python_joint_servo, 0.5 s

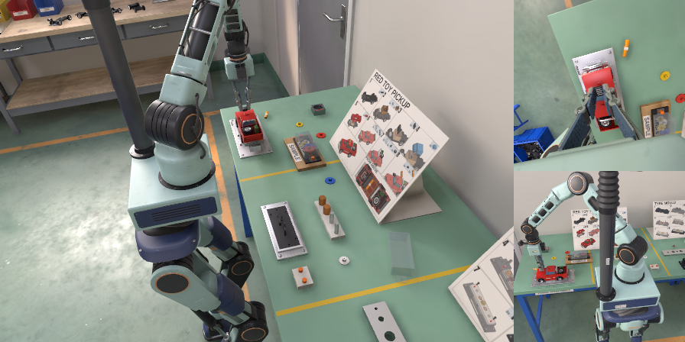R joints -47 42 25 95 -23 48 -9, 256 475 111, 1 -1 -100, 100 1 1, 17. Torso joints 384. Base. Camera 107 -812 835, 10 77 -63, 98 -20 -9
arm.servo_j([-0.823, 0.737, 0.429, 1.663, -0.400, 0.837, -0.152])
arm.gripper.move(0.017)
torso.move(0.384)
base.move(0.000, 0.000, 0.000)

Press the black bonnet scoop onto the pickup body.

arm.servo_j([-0.825, 0.746, 0.424, 1.673, -0.407, 0.808, -0.149])
arm.gripper.move(0.000)
